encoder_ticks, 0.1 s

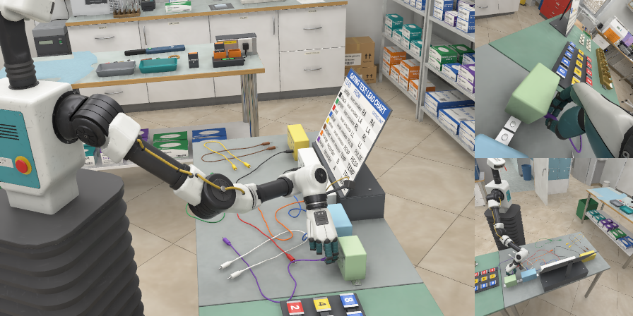R joints 18 42 53 10 -101 128, 278 -670 40, 2 -5 -100, -88 -47 0, 7, tips 15 36 124, 24 57 125, 7 57 125, -10 43 56, -22 42 51. Torso joints 451. Base. Camera -944 -973 969, 82 37 -44, 39 -92 -6
2256,2531,2650,2158,899,3510,7,15,36,124,24,57,125,7,57,125,-10,43,56,-22,42,51,451,0,0,2048

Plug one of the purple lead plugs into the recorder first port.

2280,2527,2616,2141,915,3497,0,17,55,116,22,47,122,6,48,120,-10,43,56,-22,42,51,451,0,0,2048
